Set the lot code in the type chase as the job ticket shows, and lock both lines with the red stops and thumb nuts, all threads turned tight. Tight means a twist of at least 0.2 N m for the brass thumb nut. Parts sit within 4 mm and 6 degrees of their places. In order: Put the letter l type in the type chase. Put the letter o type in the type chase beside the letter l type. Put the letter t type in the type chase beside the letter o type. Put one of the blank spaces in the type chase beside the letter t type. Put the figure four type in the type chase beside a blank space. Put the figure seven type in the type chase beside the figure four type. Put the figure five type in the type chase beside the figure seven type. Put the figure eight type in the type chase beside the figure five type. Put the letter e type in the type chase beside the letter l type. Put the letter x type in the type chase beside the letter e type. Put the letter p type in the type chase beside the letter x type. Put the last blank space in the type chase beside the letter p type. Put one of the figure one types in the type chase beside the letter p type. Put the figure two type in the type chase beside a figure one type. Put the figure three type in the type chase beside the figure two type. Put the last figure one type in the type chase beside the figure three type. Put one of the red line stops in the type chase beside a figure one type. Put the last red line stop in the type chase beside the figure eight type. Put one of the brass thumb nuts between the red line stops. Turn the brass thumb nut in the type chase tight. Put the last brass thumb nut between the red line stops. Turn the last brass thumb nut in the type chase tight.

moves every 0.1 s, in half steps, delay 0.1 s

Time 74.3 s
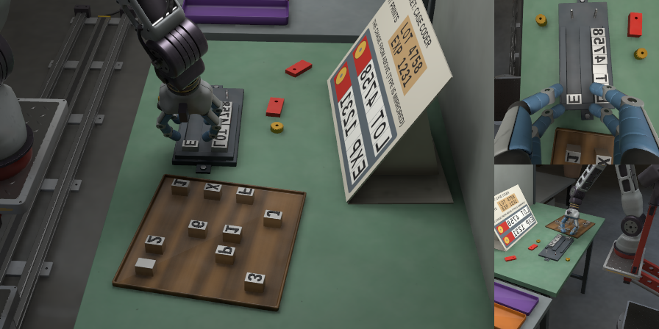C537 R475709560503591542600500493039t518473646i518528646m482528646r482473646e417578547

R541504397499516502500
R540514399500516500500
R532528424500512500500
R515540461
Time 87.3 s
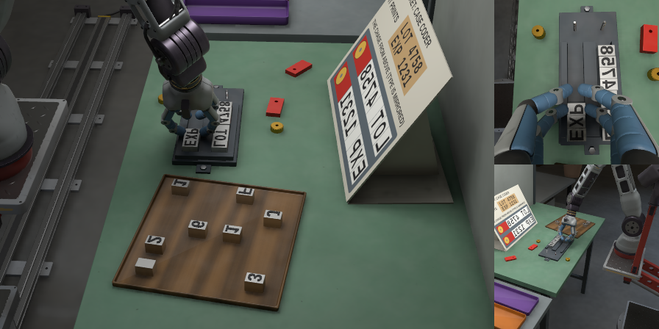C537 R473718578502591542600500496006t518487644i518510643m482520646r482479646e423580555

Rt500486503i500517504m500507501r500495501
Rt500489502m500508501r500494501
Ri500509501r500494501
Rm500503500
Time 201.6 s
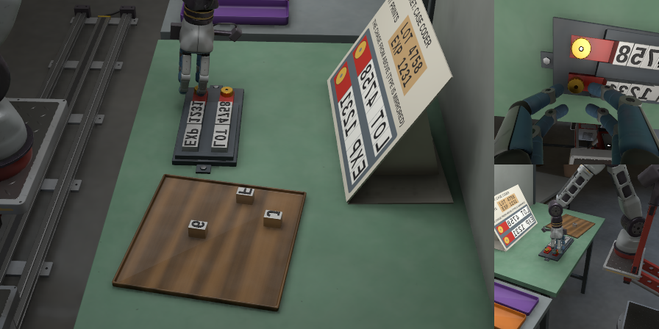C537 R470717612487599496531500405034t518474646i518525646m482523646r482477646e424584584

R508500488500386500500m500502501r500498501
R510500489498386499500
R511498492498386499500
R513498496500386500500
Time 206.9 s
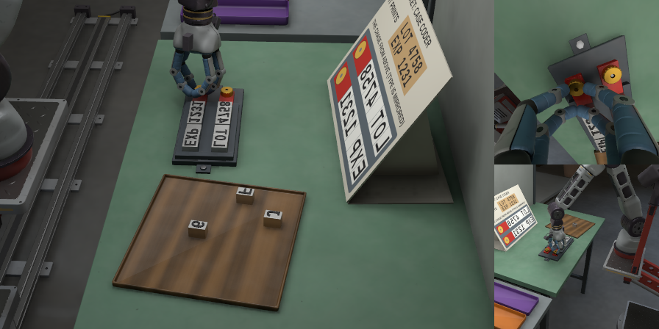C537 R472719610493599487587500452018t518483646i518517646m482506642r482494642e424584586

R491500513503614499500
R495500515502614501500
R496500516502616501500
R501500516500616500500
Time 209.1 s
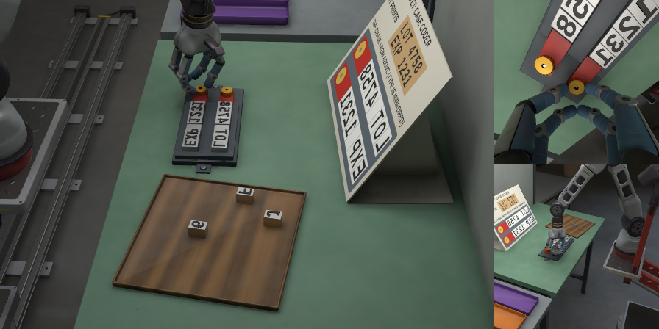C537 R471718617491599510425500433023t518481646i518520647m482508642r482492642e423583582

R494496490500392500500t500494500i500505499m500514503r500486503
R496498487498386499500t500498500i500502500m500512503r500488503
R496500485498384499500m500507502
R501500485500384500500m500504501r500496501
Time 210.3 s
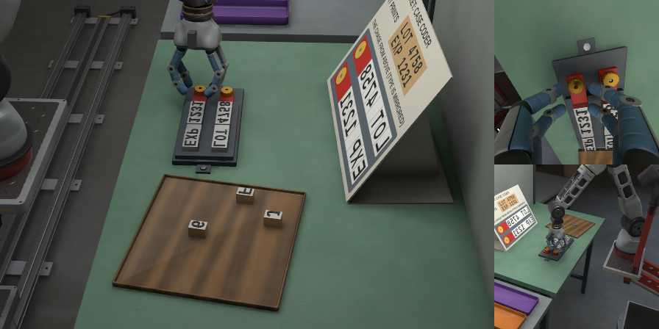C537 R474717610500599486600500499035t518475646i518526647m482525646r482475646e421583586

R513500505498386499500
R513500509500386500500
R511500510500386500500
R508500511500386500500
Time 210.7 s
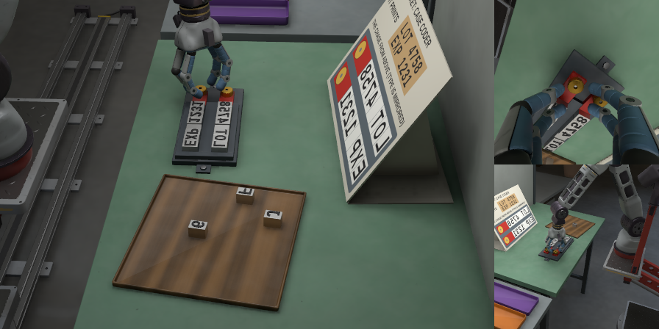C537 R477717611510599491569500573035t518475646i518526647m482525646r482475646e420582585

R505498512500390500500
R503500513498394499500
R500500513498398499500
R498500513500402500500
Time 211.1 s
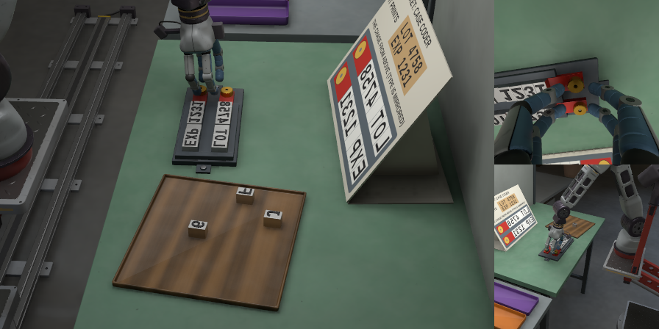C537 R478717614514599500498500600035t518475646i518526647m482525646r482475646e419581583

R496500512500404500500
R495500511500404500500
R493500510500404500500
R492500507500404500500
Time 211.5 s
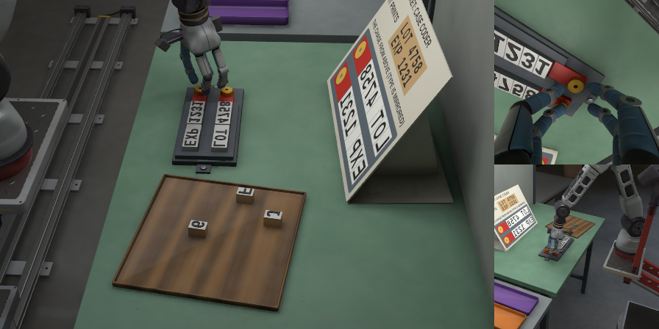C537 R477717616511599509435500576035t518475646i518526647m482525646r482475646e419581582

R490502506500402500500
R488504505500406500500
R489510504500420500500
R493512501500440500500
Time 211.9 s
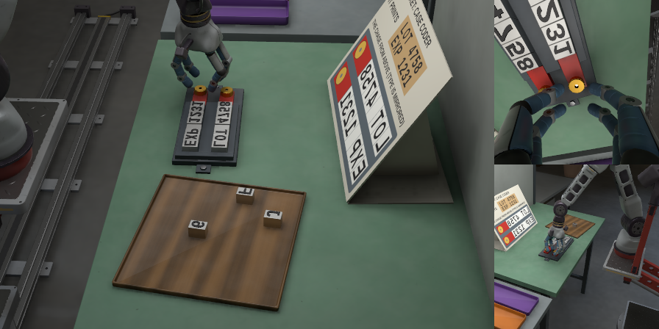C537 R475718618503599514402500519035t518475646i518526647m482525646r482475646e421582582

R496510500500468500500
hold
hold
R500498500500502500500i500499500
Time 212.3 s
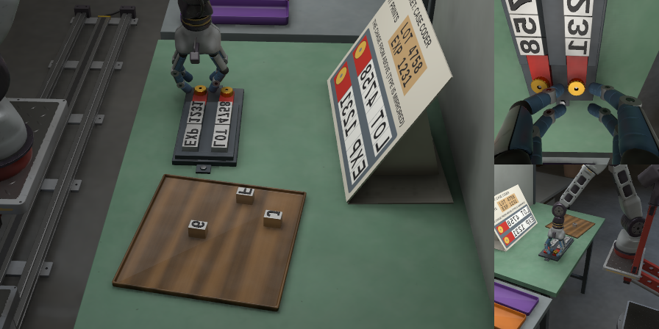C537 R474719618500599514400500499035t518475646i518526647m482525646r482475646e422583582

R501498498500506500500t500503500i500495500m500496500r500504500
R501500498500508500500t500507500i500492500m500493500r500507500
R501500498500510500500t500510500i500495500m500490500r500510500
R503500499500526500500t500504500i500495500m500495500r500505500
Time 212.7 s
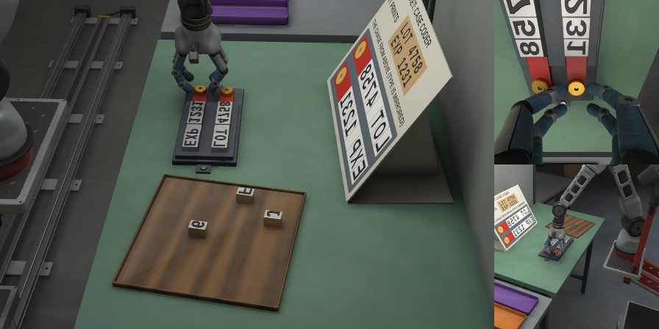C537 R474719618500599514400500503025t518479646i518521647m482521646r482479646e422582582

R506500501500548500500t500499500i500499500m500495500r500505500
R508500497500572500500t500505498i500490497m500494498r500506498
R511500496500590500500t500512495i500483493m500486494r500514494
R510500494500598500500t500517493i500476489m500480490r500520490
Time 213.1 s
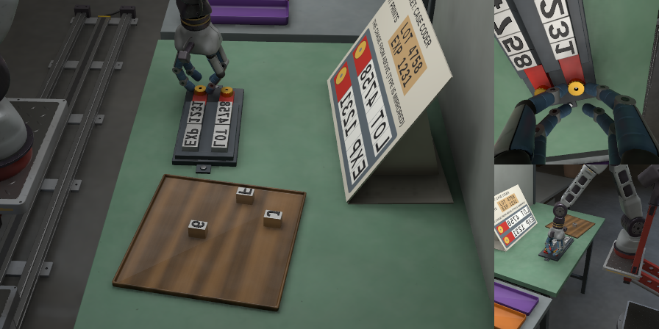C537 R476719617506599513409500541020t518481646i518518647m482514646r482486646e421582582

R511500492500598500500r500515493
R507498490500596500500t500517493m500489495r500511495
R505500489500596500500t500515495i500480492m500492497r500508497
R504500488500596500500t500516494i500477491m500490496r500510496
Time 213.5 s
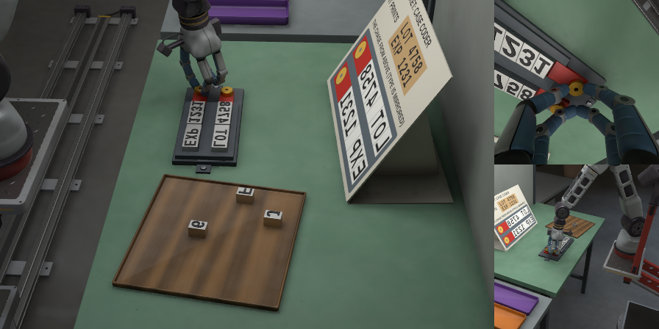C537 R478719615513599506456500590018t518483646i518517646m482506642r482494642e420582583

R502498487502598501500t500512496i500483494m500496499r500504499
R499500488502600501500t500507498i500490497m500502501r500498501
R497500487500604500500
R495500488500610500500t500508497i500488496m500499500r500500499
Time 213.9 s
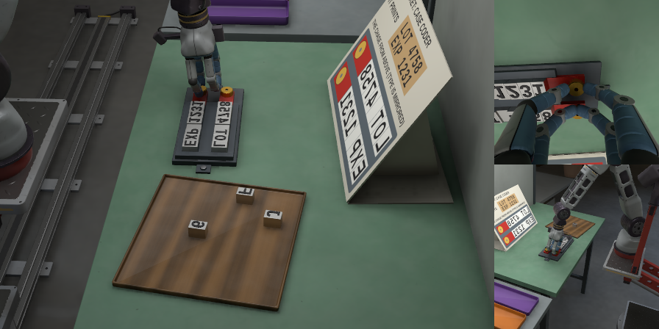C537 R478719612513599497524500597019t518482647i518517647m482507643r482493643e420582585

R492500489500614500500t500511496i500486494m500496498r500503498
R489500490500616500500t500509497i500488496m500499500r500501500
R488500492500616500500t501508497i500489496
R487500495500614500500t501510496i500487495m500499499r500502499
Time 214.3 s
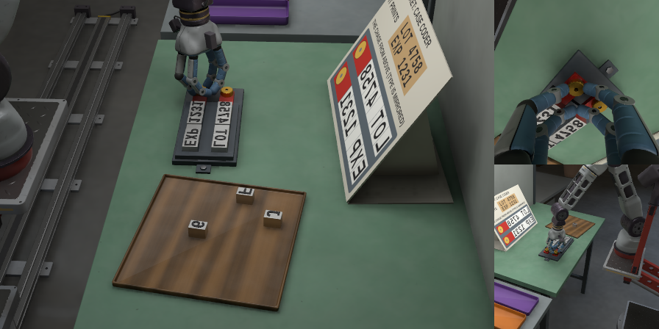C537 R477719610508599488581500558019t518482647i518517647m482507643r482493643e421583586

R485500499500614500500t501511496i500485494m500496498r500505498
R484500501501616498500t500513495i500482493m500493497r500507497
R485500504503616499500t500514494i500480491m500492496r500508496
R487500507502614501500t500515494i500477490m500490495r500510495
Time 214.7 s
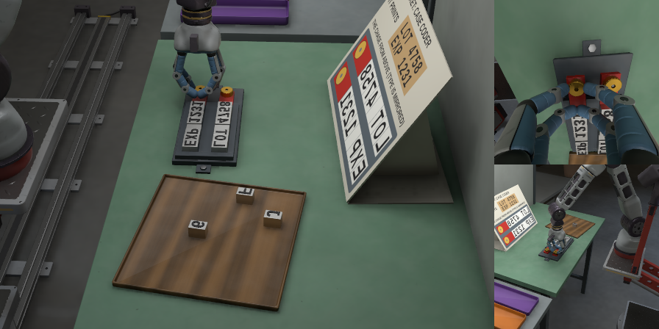C537 R473719609496599486595499470018t519483646i518518647m482506643r482494642e424584586

R488500510500614500500t500516494i500476490m500489495r500511495
R490500511500614500500r500510495
R494500513502614501500i500476489
R495500513502614501500
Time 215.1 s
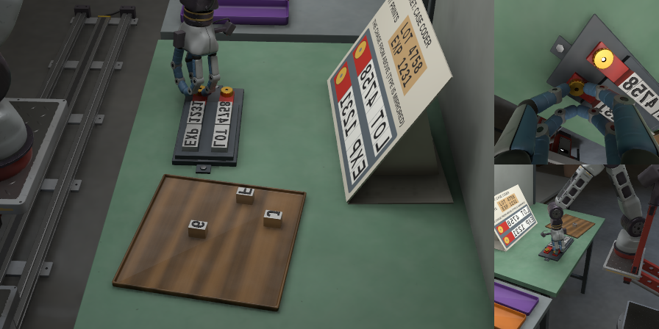C537 R470719612488599494543500410018t518483646i518518647m482506642r482494642e425585585

R499500515500614500500t500515493i500477490m500491495
R502500514500614500500t500514494i500478491r500509496
R504500513500614500500
R507500513501614498500
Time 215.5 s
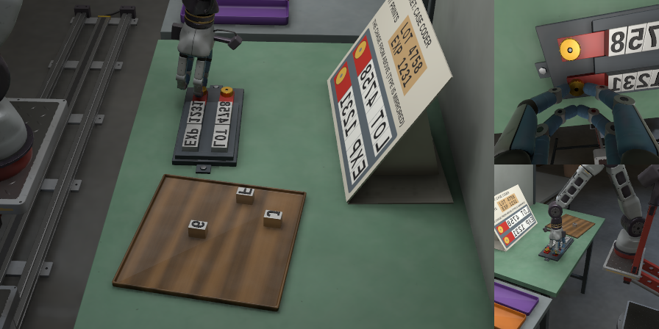C537 R470719615487599505464500407018t518483646i518518647m482506642r482494642e425584583

R508500511500600500500t500515493i500477489m500490495r500510495
R507500508502578501500
R504500504502550501500t500513495i500480492m500493497r500507497
Rt500515494i500478491m500491496r500509496
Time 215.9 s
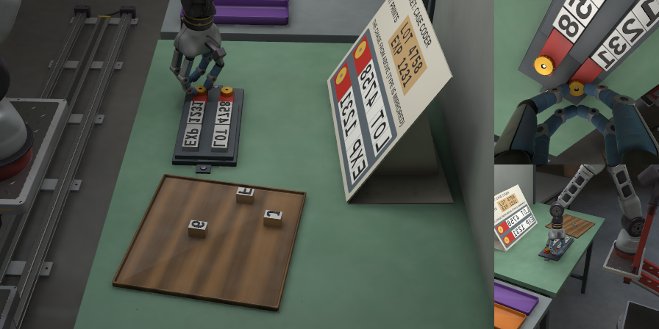C537 R472719617492599512415500448018t518483646i518517646m482506642r482494642e424583582

Ri500476490m500490495r500510495
R500500500500500500500
Rt500516493
Rt500515493i500478490
R497500501500496500500t500507497i500489496m500495498r500505498
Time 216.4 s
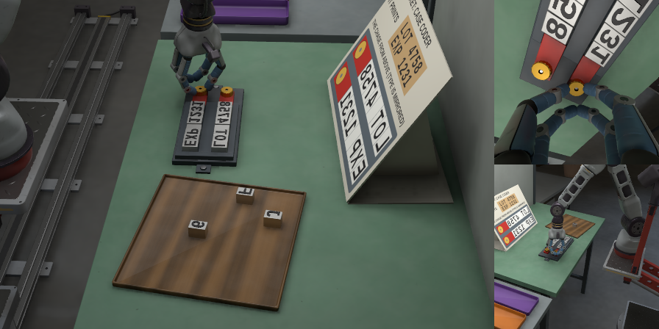C537 R472719617493599512412500452018t518483646i518517646m482506642r482494642e424583582

R497500501500494500500t500499500i500499500m500500501r500500501
R498498499498492499500i500501500m500501500r500499500
R500498500498492499500
R498494499500480500500t500500499i500501500m500501499r500499499
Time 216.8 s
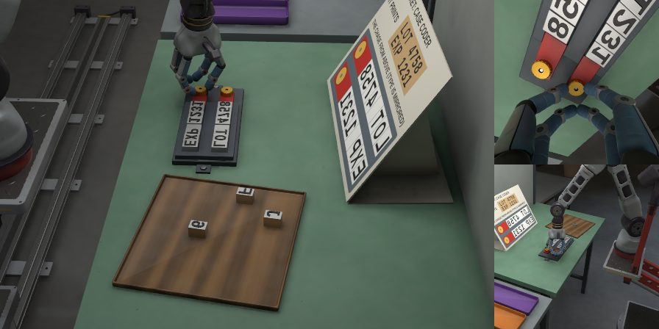C537 R472719617493599512414500449022t518481647i518519647m482507643r482493643e423583582

R495490497500462500500t500499500i500501500m500501500r500499500
R494488495500434500500t500495500i500505500m500506501r500494501
R493492492500406500500t500493501i500507500m500513503r500486503
R493496487500390500500t500495500i500505500m500514503r500485503
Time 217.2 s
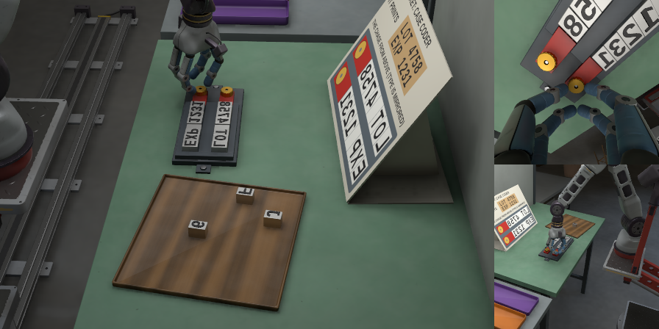C537 R471717616489599509437500422027t518478646i518522647m482510643r482490643e423583582

R494500486500386500500m500512502r500488502
R498502486498386499500m500507501r500493501
R501502485498386499500m500504501
R505500487498386499500r500498501
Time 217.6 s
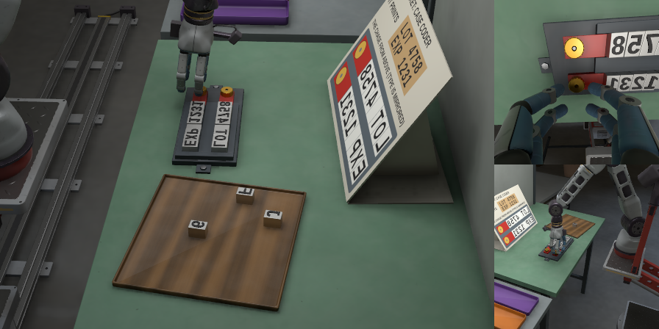C537 R470717613487599498513500401034t518475646i518525647m482524646r482476646e424584584

R507500486499386502500
R510498489499386502500m500501500
R512500490500386500500
R513500493498386499500
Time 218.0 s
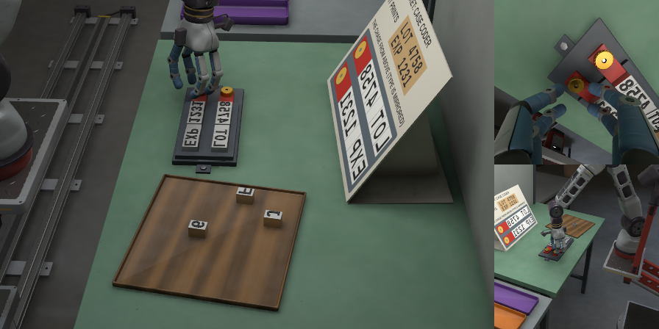C537 R472717610492599489581500442034t518475646i518525647m482525647r482475647e423584585

R515500496498386499500
R515500501500386500500
R514500503500386500500
R513500505500386500500
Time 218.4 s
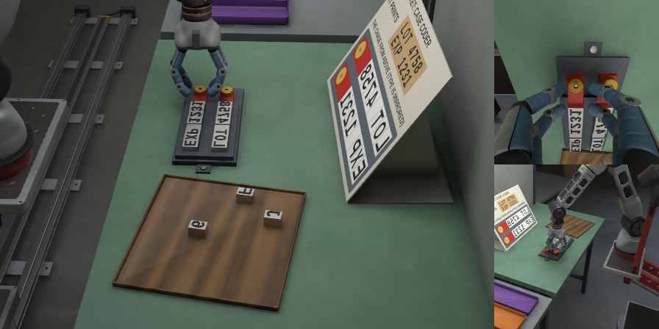C537 R475717609502599486598500519034t518475646i518525647m482525647r482475647e421583586

R512500508500386500500
R511500510498386499500
R507500513498384499500
R504500513500388500500
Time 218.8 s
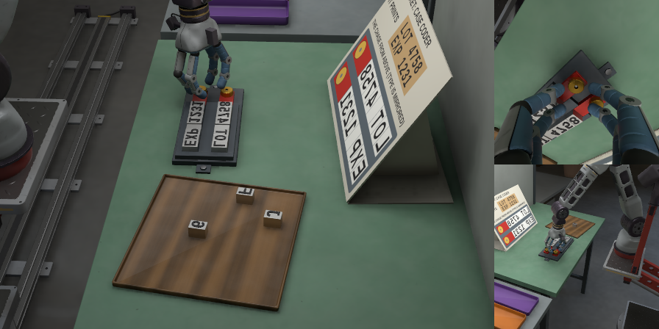C537 R478717611512599492553500585034t518475646i518525647m482525647r482475647e419582584

R503500513500396500500
R501500512500400500500
R499500511500402500500
R496500512500404500500
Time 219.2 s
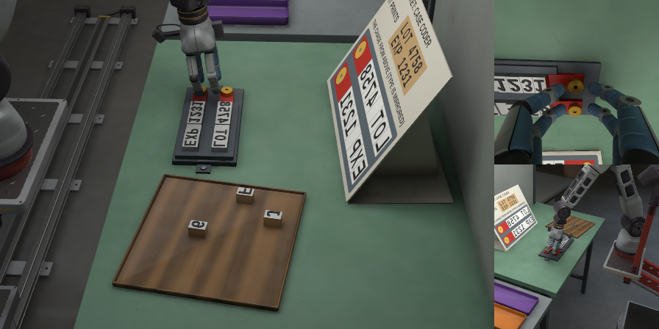C537 R478717614514599503481500598034t518475646i518525647m482525647r482475647e419581583

R495500511500404500500
R493500510500404500500
R492500507500402500500
R490502506498402499500
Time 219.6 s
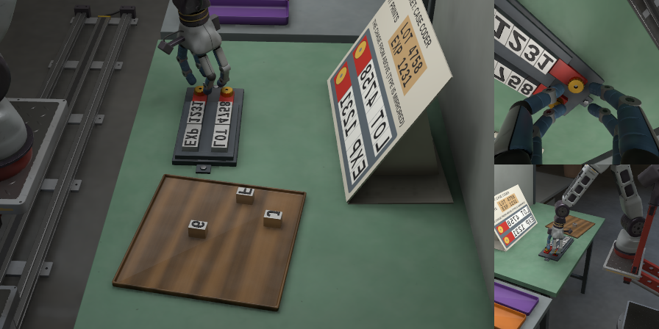C537 R477717617509599511423500564034t518475646i518525647m482525647r482475647e420581581

R488506505498406499500
R489510504500420500500
R493512501500440500500
R497508501500468500500
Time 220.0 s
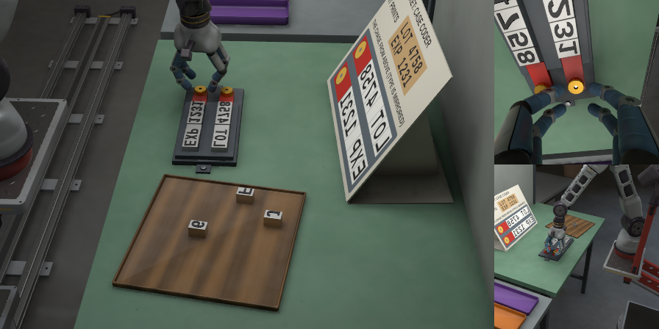C537 R474719618501599514400500508034t518475646i518525647m482525647r482475647e422582582

hold
hold
R500500500500504500500i500499500r500501500
R500500500500506500500t500503500i500495500m500496500r500504500
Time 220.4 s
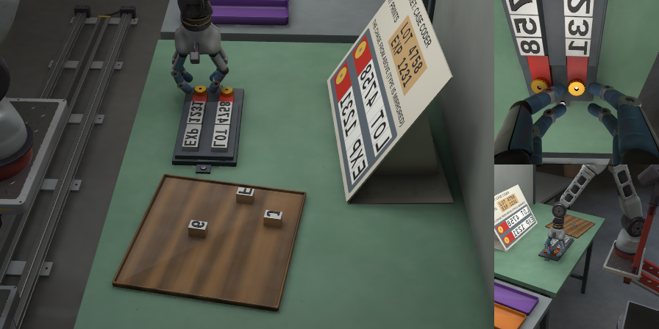C537 R474719618500599514400500499034t518475646i518525647m482525647r482475647e422583582

R500500500500506500500t500507500i500494500m500493500r500508500
R500500500500510500500t500510500i500494500m500490500r500505500
R503500499500528500500t500504500i500494500m500495500r500505500
R505500498500548500500t500499500i500495500m500495500r500505500
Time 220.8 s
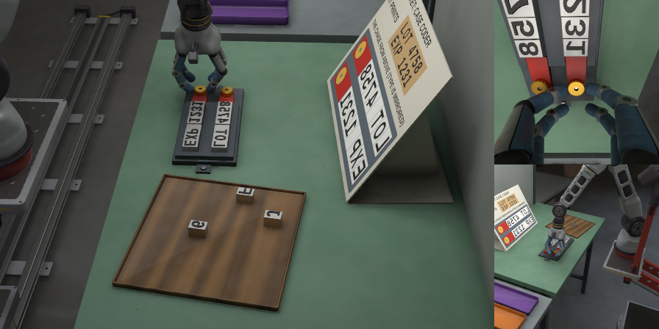C537 R474719618501599514400500507022t518481647i518520647m482518647r482481647e422582582

R508500497500572500500t500505498i500491497m500493497r500508497
R511500496500590500500t500513495i500484493m500485493r500516493
R512500495502596501500t500518493i500478490m500480491r500520491
R511500492502596501500i500479490m500486493r500515493
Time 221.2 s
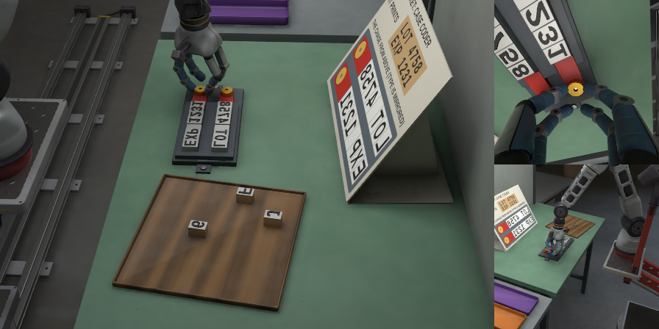C537 R476720617508599511418500557019t518481646i518517646m482508642r482492643e421582582

R509498491500596500500t500516494i500480492m500491497r500509497
R505498489500596500500t500513495i500483493m500495498r500505498
R504500488500598500500
R501500489500598500500t500514495i500482493m500494497r500507497
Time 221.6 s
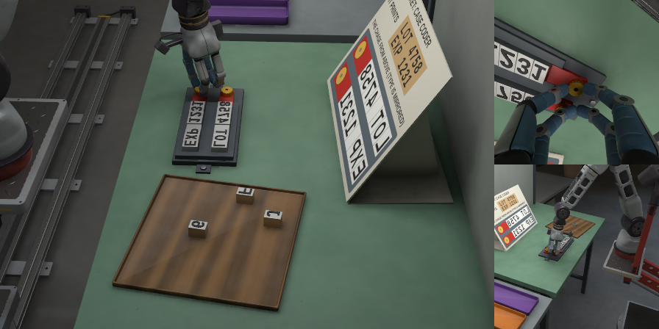C537 R478720615513599504472500596018t518482646i518517646m482506642r482494642e420582584

R499500488500600500500t500515494i500480491m500492496r500509496
R497498487500604500500t500517493i500478490m500489495r500511495
R495500488500610500500
R492500489500614500500
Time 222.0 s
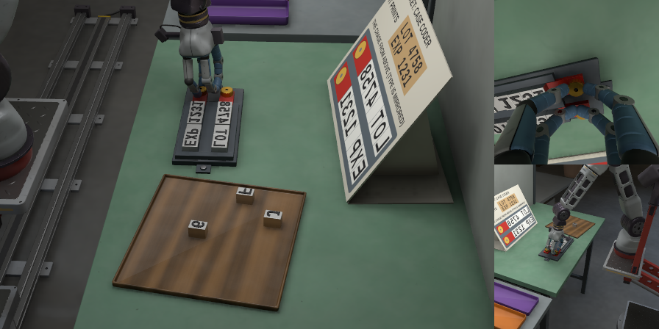C537 R478720612512599494542500591018t518482646i518517646m482506642r482494642e421583585

R489500490500616500500m500490495
R486500493503616499500
R485500495503616499500
R485500499500616500500
